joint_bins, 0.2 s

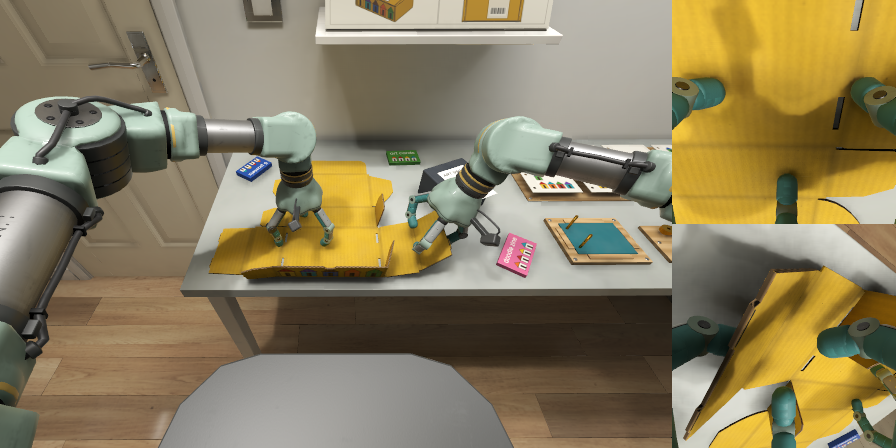R joints 87 46 -95 99 123 -78 -18, 506 -173 50, 1 37 -93, 1 93 37, 49, tips 0 -33 133, 28 16 133, -28 16 133. L joints 94 16 -110 78 122 -85 25, 558 71 16, 1 0 -100, -50 86 -1, 96, tips 0 59 146, 48 -24 145, -50 -26 145. Torso joints 276. Base. Head 0 47. Camera 100 -1 531, 68 0 -73, 0 -100 0

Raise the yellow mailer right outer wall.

142 114 125 128 136 120 147 78 128 131 127 125 125 126 131 126 126 128 128 128 128 128 128 128 172 128 128 128 128 128 128 128 128 128 129 128 128 128 128 128
